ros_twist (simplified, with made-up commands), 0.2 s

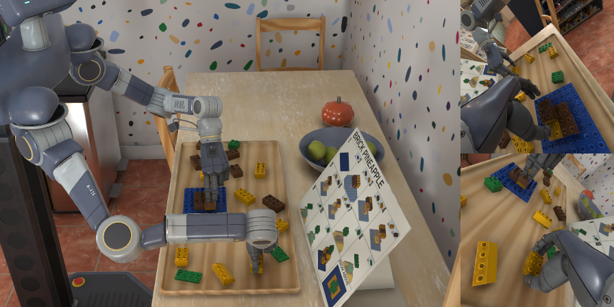R 566 -257 768, 1 0 -100, 9 100 0, 45, tips 15 16 124, 24 76 126, 6 76 125, -10 40 67, -22 39 60. L 444 -20 817, -1 -1 -100, -16 99 -1, 63, tips 15 -7 124, 23 -85 125, 7 -85 125, -10 -42 59, -22 -40 54. Base. Camera 512 -1270 1734, 0 84 -54, 100 -1 -2

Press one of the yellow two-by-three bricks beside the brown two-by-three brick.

right_twist: {linear: {x: -0.001, y: -0.001, z: 0.006}, angular: {x: 0.00, y: 0.00, z: 0.00}}
right_gripper: {position: 0.029}
right_thumb: {thumb_x: 0.005, thumb_y: 0.071, thumb_z: -0.014}
right_index: {index_x: -0.002, index_y: -0.018, index_z: -0.007}
right_middle: {middle_x: 0.000, middle_y: -0.023, middle_z: -0.009}
right_ring: {ring_x: 0.004, ring_y: 0.000, ring_z: -0.007}
right_little: {little_x: 0.001, little_y: 0.003, little_z: -0.006}
left_twist: {linear: {x: -0.009, y: 0.091, z: 0.031}, angular: {x: 0.05, y: 0.02, z: 1.08}}
left_gripper: {position: 0.064}
left_thumb: {thumb_x: 0.000, thumb_y: 0.000, thumb_z: 0.000}
left_index: {index_x: 0.000, index_y: 0.000, index_z: 0.000}
left_middle: {middle_x: 0.000, middle_y: 0.000, middle_z: 0.000}
left_ring: {ring_x: 0.000, ring_y: 0.001, ring_z: 0.007}
left_little: {little_x: -0.003, little_y: -0.005, little_z: 0.009}
cmd_vel: {linear: {x: 0.000, y: 0.000}, angular: {z: 0.00}}
